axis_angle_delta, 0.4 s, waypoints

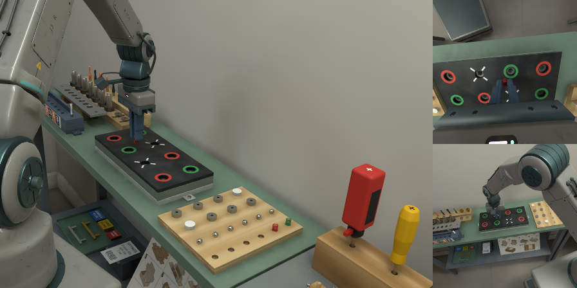R 542 268 93, 0 0 -100, 23 97 0, 11. Base. Camera -146 -526 552, 72 56 -42, 63 -77 6

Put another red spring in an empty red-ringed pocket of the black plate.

position: 0.8 8.4 -0.3; rotation: 0.83 -0.52 0.21 0.2; gripper: 0.6
